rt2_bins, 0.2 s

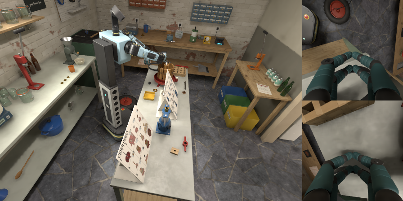R 613 -192 46, 25 7 -96, -91 -32 -26, 0, tips 19 -7 130, 19 7 131, -19 7 130, -19 -6 130. L 536 32 45, 24 10 -97, 91 33 26, 0, tips 19 5 130, 19 -8 131, -19 -7 130, -19 7 130. Base. Camera -816 -1237 1022, 57 49 -66, 69 -73 6

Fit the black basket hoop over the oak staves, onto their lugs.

0 128 128 128 128 128 128 255 128 128 128 128 128 128 128 128 128 128 128 128 128 128 128 128 128 128 255 128 128 128 128 128 128 128 129 128 128 128 128 128 128 128
